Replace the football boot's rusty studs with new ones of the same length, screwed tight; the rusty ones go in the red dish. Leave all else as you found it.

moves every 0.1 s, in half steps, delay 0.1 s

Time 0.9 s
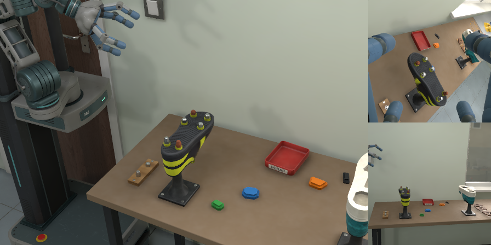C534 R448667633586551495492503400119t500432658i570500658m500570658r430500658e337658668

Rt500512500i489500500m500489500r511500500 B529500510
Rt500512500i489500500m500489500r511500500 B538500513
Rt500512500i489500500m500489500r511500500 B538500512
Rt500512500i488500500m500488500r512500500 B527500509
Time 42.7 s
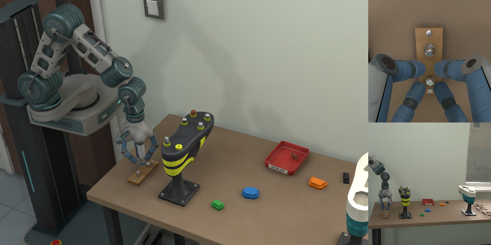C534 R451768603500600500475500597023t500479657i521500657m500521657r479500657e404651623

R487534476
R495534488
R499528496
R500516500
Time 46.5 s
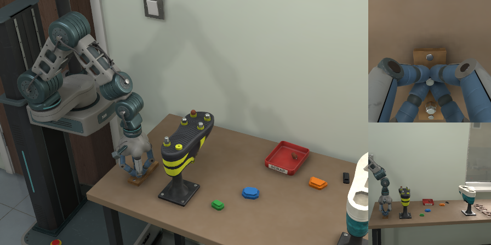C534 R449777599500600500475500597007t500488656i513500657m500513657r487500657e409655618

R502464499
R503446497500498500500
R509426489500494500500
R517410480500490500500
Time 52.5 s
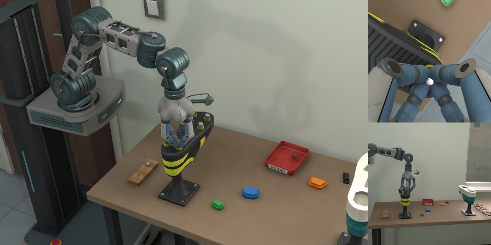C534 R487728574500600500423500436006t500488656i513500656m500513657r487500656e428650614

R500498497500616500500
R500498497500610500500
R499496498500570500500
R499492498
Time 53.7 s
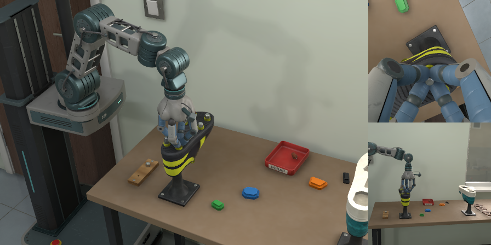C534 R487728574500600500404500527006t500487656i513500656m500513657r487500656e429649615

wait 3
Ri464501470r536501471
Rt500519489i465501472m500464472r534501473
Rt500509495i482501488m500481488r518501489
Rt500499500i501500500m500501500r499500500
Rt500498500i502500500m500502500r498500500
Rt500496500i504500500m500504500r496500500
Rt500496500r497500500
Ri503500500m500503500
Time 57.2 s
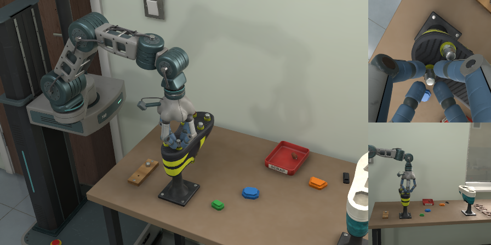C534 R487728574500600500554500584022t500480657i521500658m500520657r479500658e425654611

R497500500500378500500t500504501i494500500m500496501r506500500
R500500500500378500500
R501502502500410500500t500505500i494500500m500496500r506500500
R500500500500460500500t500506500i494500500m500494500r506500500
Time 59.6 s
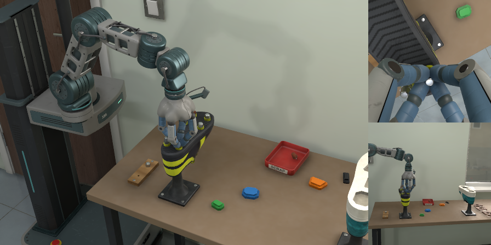C534 R487729574499600500459500409007t500487656i512500657m500513656r487500657e428651613

R498500501500622500500
R498500501499622498500
R498500501499620498500
R500500500500620500500t500522486i464500472m500467475r537500472e503498503
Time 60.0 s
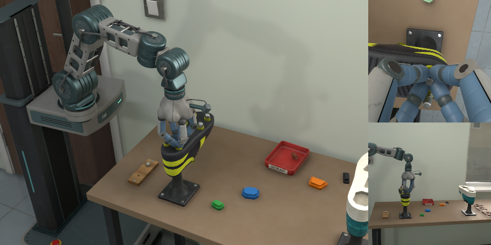C534 R487729574500600500401500486007t500487656i513500657m500513656r487500657e429649615

R500500500500590500500t500511494i481500489m500483490r519500489
R500500500500542500500t500499500i501500500m500501500r499500500
Rt500498500i502500500m500502500r498500500
Rt500496500i504500500m500504500r496500500
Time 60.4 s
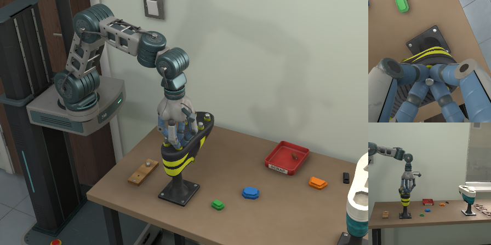C534 R487729574500600500404500527010t500486657i514500658m500514657r485500658e429649615

Rt500494500i507500500m500506500r494500500
Rt500493500i507500499m500507500r493500499
Rt500496501i505500500m500504501r496500500
Ri502500500
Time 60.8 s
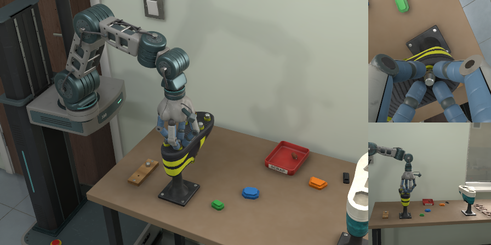C534 R487729574500600500404500526022t500479657i520500657m500520657r479500657e429649615

hold
hold
R500500500500492500500
R500500500500450500500i499500500
R500500500500406500500
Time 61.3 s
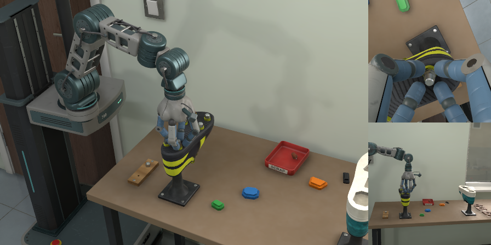C534 R487729574500600500401500512024t500479658i522500657m500521658r478500658e429649615

R500498500500384500500
R498498501500380500500
R498500501500378500500
R500502500500378500500e492510491
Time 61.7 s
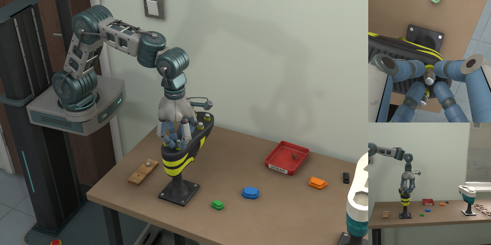C534 R486729574500600500428500431024t500479658i521500657m500521658r478500658e428650614

R500500500500380500500
R499500498500380500500
R500500500500380500500
R501500502500380500500
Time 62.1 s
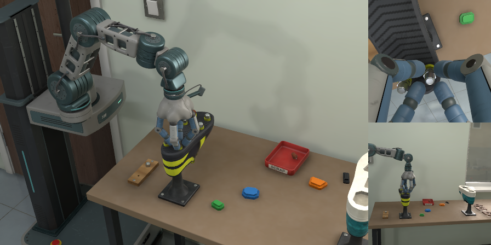C534 R487729574500600500508500400024t500479658i521500657m500521658r479500658e427651613

R500500500500380500500
R500500500500378500500
R500500500500378500500e496510493
R500500500500380500500
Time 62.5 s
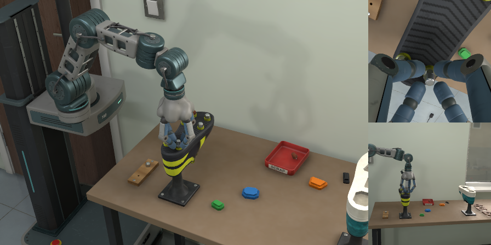C534 R487729574501600500583499445024t500479658i521500657m500521658r479500658e426652612

R500500500500380500500
R500500500498380501500
R500500500498380501500
R500498500500380500500
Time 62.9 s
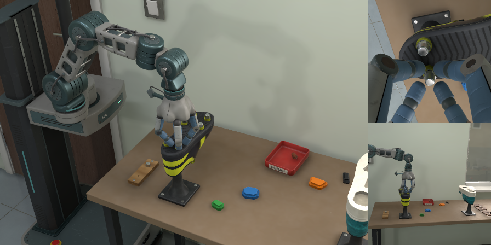C534 R486729574500600500595500530024t500479658i521500657m500521658r479500658e426653611

R500500500500378500500e496510493
R500500500500378500500
R500500500500380500500
R501500502500380500500t500505500i495500500m500494500r505500500
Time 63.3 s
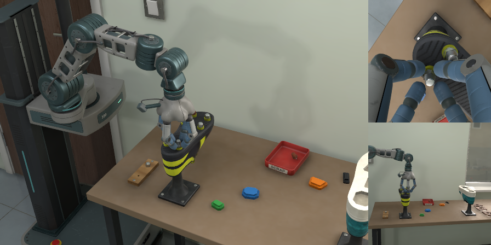C534 R486728574500600500546500589024t500479658i521500657m500521658r479500658e425655610

R501500502500378500500
R500500500499388498500t500505500i495500500m500494500r505500500
R500500500499430498500t500505500i495500500m500494500r506500500
R500500500500482500500t500503500i495500500m500499500r505500500
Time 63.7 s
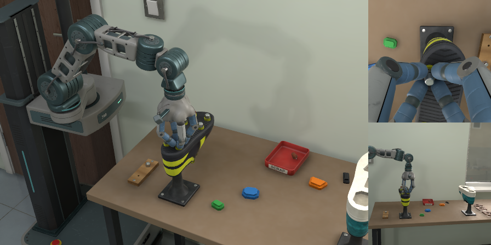C534 R487729574500600500463500593013t500484658i516500658m500516658r484500658e425655610

R500500500500546500500t500500499i499500500m500499499r506500500e500502500
R500502500500594500500t500507496i491500495m500489494r509500495
R499502498500618500500t500517490i476500485m500474484r523500485
R499502498500622500500t500525484i464500473m500463473r535500472
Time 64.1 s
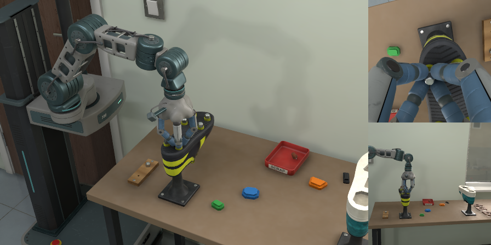C534 R487729574500600500506500600010t500485657i515500658m500514657r486500658e425655610

R500500500500622500500t500525484i462500471m500462471r538500470e500500500
R500500500501622502500i463500471r537500471
R497500500501620502500r536500471
R498500501500620500500
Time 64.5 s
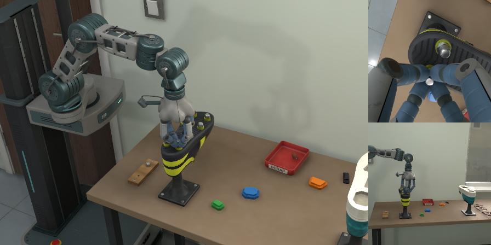C534 R487729574500600500582500557007t500487656i513500657m500512657r488500657e425654611

R498500501500622500500
R498500501500622500500
R498500501500620500500
R498500501500620500500
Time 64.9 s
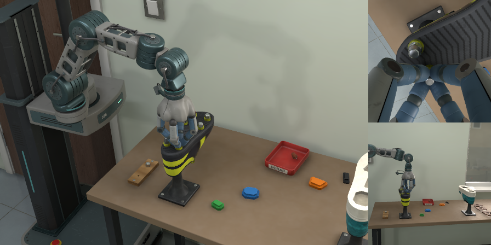C534 R487729574500600500596500471007t500487656i513500657m500513657r488500657e426653611

R500500500500620500500e503500500
R500500500500620500500
R500500500502620499500
R500500500502622499500
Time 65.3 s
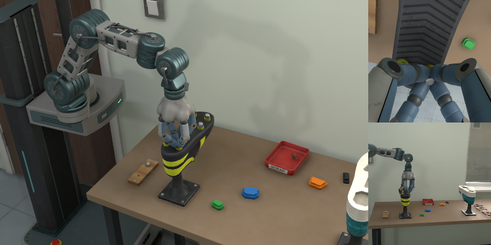C534 R487729574500600499538499407007t500487656i513500657m500512657r488500657e426652612

R500500500500622500500
R500500500500622500500
R500500500500620500500e503498503
R500500500500620500500
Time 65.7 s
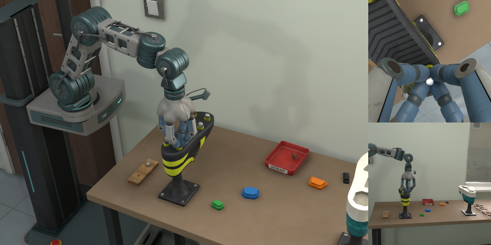C534 R486729574500600500442500419007t500487656i513500657m500512657r488500657e428650613

R500500500500620500500
R500500500500622500500
R500500500500622500500
R500500500500612500500t500518489i470500479m501471480r529500479e503498503
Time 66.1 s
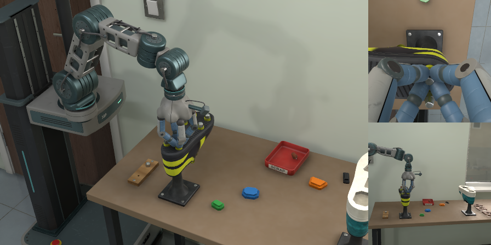C534 R486729574500600500400500495007t500487656i513500657m500512657r488500657e429649615

R500500500500570500500t500506497i489500494m500490495r511500494
R500500500500526500500t500499500i501500500m500501500r499500500
Rt500497500i503500500m500503500r497500500
Rt500495500i505500500m500505500r495500500
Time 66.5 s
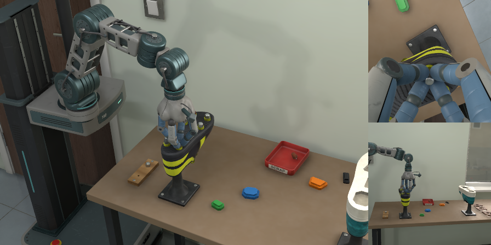C534 R487729574500600500404500527010t500485657i515500657m500514657r486500658e429649615

hold
Rt500498500
Rt500499500i502500500m500503500r497500500
Rt500499501i502500500
Rt500498501m500502500r498500500
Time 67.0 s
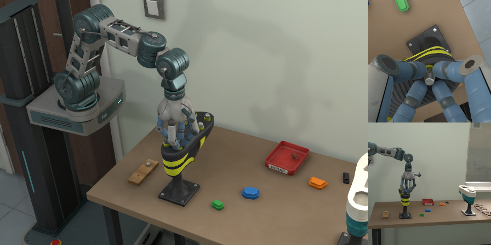C534 R486729574500600500404500526021t500480657i520500657m500520657r480500657e429649615

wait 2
R500500500500450500500m500501500
R500500500500402500500
R500500500500382500500
R500498500500380500500
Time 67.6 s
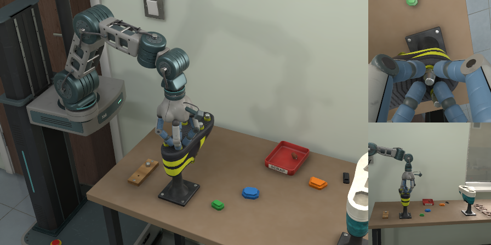C534 R487729574500600500402500481023t500479657i521500657m500521657r479500657e429650614

R500500500500378500500
R500500500500378500500e489510491
R500500500500380500500
R499500498500380500500
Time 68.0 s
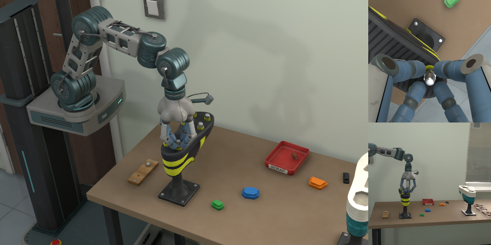C534 R487729574499600500445499417023t500479657i521500657m500521657r479500657e428651613

R500500500500378500500
R500500500500378500500
R500500500500380500500
R500500500500380500500
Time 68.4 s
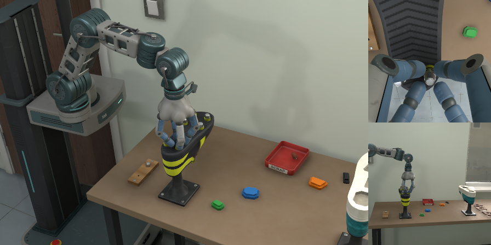C534 R486729574500600499531499405023t500479657i521500657m500521657r479500657e426651612

R500500500501380502500
R500500500501380502500e496510493
R501500502500380500500
R500500500500378500500
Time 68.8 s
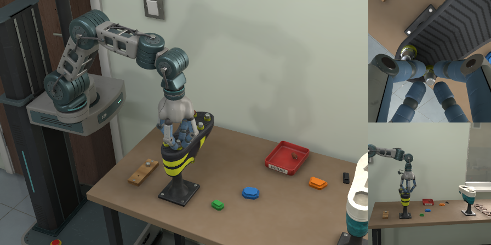C534 R487729574500600500593500464023t500479657i521500657m500521657r479500657e426653611

R500500500500378500500
R500500500500380500500
R500500500500380500500
R500500500500380500500e497510497
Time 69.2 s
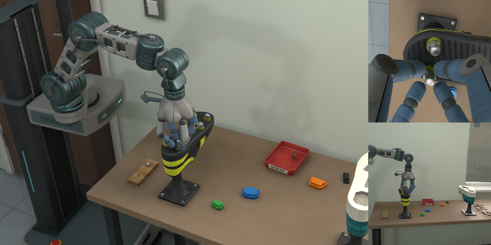C534 R486729574500600500586500551023t500479657i521500657m500521657r479500657e425653611

R500500500500380500500
R498500501500380500500t500505500i496500500m500496500r505500500
R500500500499378498500
R500500500500386500500t500505500i496500500m500496500r505500500
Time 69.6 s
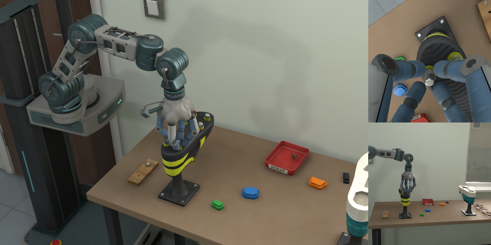C534 R486729574500600500503500600019t500481658i519500657m500520657r481500657e425655610

R500498500500430500500t500505500i496500500m500495500r505500500
R501500502500482500500t500503500i496500500r501500500
R501500502500546500500t500500499i496500500m500495500e497502500
R500500500500594500500t500499499i495500500m500501500
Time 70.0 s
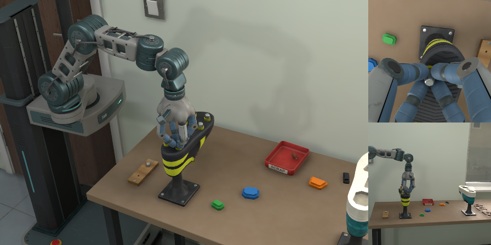C534 R486729574500600500463500593012t500485658i515500657m500516658r484500658e425655610

R500500500500616500500t500507497i493500496m500492496r510500496
R500502500500622500500t500517491i478500486m500477486r525500486
R500502500500622500500t500516492i480500487m500478487r523500487e501496502
R500500500500620500500i479500487r522500487
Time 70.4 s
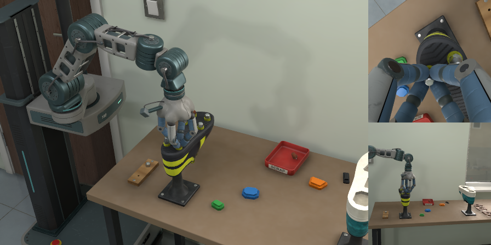C534 R486729574500600500549500587008t500487657i513500657m500514657r486500657e425654611

R500500500500620500500t500515492i479500487m500478487r523500486
R500500500500622500500i478500486m500477486r524500485
R500500500500622500500t500516491i477500485m500476485r525500484e503500500
R502500499501622502500t500517491i476500484m500475484r526500484
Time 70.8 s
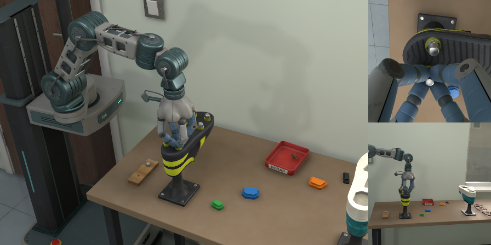C534 R486729574500600500596500527007t500487656i513500657m500514657r486500657e425653611

R502500499500620500500t500517490i475500483m500474483r527500483
R500500500500620500500t500518489i474500482m500473482r528500481
R500500500502620499500
R499500498502622499500t500519489i472500481m501471481r529500480
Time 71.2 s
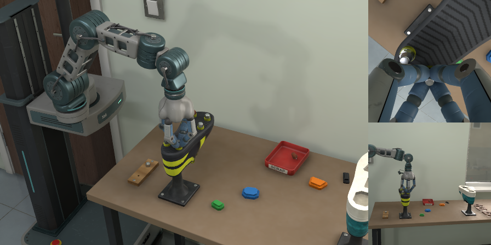C534 R487729574500600499581500442007t500488656i513500657m500513657r486500657e426652612

R499500498500622500500t500520488i471500480m501470480r530500479e501498502
R499500498500620500500t500521487i470500479m501469479r531500478
R499500498500620500500i470500478m501469478r532500477
R499500498500622500500t500522486i469500477m501468477r533500476
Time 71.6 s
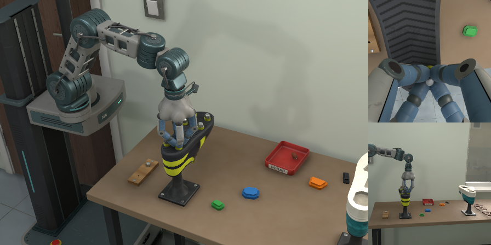C534 R487729574500600500505500400007t500488656i513500657m500513657r487500657e427652612

R499500498500622500500t500523486i468500476m501467476r534500475
R499500498500622500500t500523485i467500475m501466475r535500474e501496502
R497500500500620500500t500524484i466500474m501465474r536500473
R498500501500620500500t500525484i465500473m501464473r537500472
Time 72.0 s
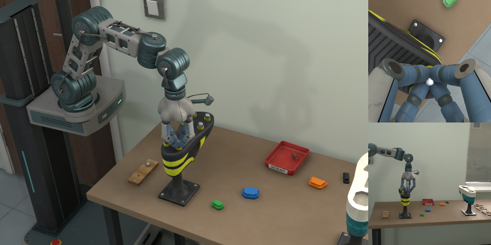C534 R487729574500600500418500443007t500488656i512500657m500513657r487500657e428650613

R498500501500622500500t500525483i465500472m501464472r537500471
R498500501500614500500t500520488i472500481m501471480r529500480
R498500501500570500500t500507497i490500495m500490495r511500495e500500503
R498500501498526501500t500499500i501500500m500501500r499500500
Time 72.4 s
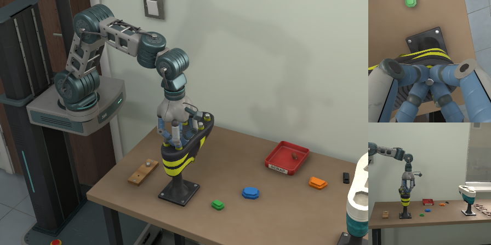C534 R487729574500600500401500516007t500488656i512500656m500513657r487500657e429649615

Rt500497500i503500500m500503500r497500500
Rt500495499i505500499m500505499r495500499
Rt500494500i506500500m500506500r494500500
Rt500494500i506500500r494500500
